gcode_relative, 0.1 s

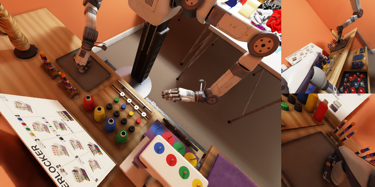R 473 -86 766, 0 0 -100, 95 31 0, 2, tips 18 34 106, 18 58 108, 7 44 68, -10 41 61, -21 40 55. L 260 428 849, 34 -43 -84, -51 66 -54, 96, tips 15 12 123, 21 -106 124, 4 -106 125, -13 -107 122, -28 -104 102. Base. Camera 790 448 1550, -50 -19 -85, -65 73 22

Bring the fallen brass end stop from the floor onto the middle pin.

T1 G91 G1 X-0.3 Y-0.3 Z-1.5 A0.0 B0.0 C0.0 S0.0
